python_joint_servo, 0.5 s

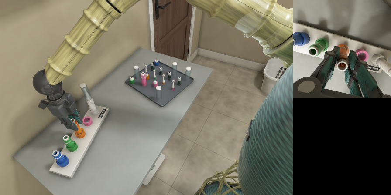R joints 119 -5 36 78 -38 -53 38, 815 126 112, 0 -1 -100, 19 -98 1, 24. Torso joints 663. Base. Camera 290 367 724, 37 -59 -72, -88 -46 -7
arm.servo_j([2.075, -0.084, 0.633, 1.358, -0.662, -0.920, 0.659])
arm.gripper.move(0.024)
torso.move(0.663)
base.move(0.000, 0.000, 0.000)

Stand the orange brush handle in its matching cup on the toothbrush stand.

arm.servo_j([2.046, -0.096, 0.614, 1.353, -0.667, -0.888, 0.662])
arm.gripper.move(0.001)
